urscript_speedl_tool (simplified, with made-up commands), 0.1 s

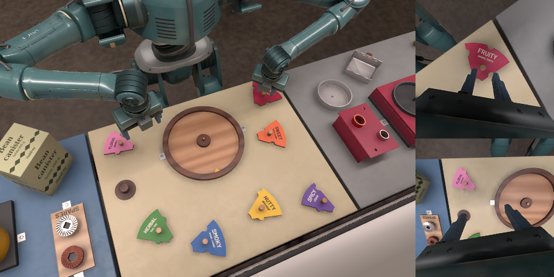R -164 677 392, -9 99 12, 83 0 56, 86. L 231 806 625, 9 97 22, 91 1 -41, 34. Base. Camera 871, 2 88 47, 100 -3 0

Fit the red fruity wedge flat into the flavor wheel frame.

right: speedl(in_tool([0.099, -0.096, 0.225, 0.09, 0.27, -0.32]), a=5)
right: rq_move(138)
left: speedl(in_tool([0.027, -0.007, 0.003, 0.19, 0.20, -0.77]), a=5)
left: rq_move(175)
set_base([0.000, 0.000, 0.00])
